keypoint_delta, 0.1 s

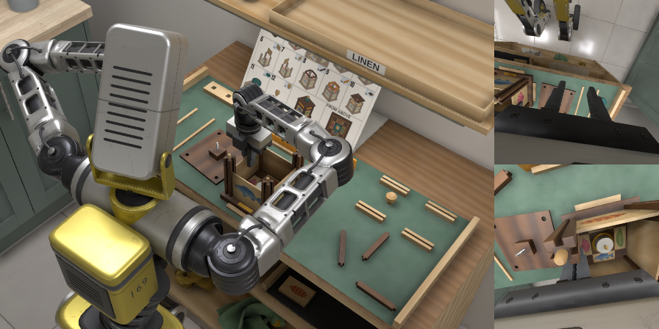R 2 1145 1093, 0 100 0, 76 0 -65, 3. L -250 1024 1083, 0 100 0, -75 0 66, 42. Base. Camera 1235, 0 73 69, 100 0 0

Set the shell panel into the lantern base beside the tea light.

R500502500504501497497501503 L500500500 B500500500
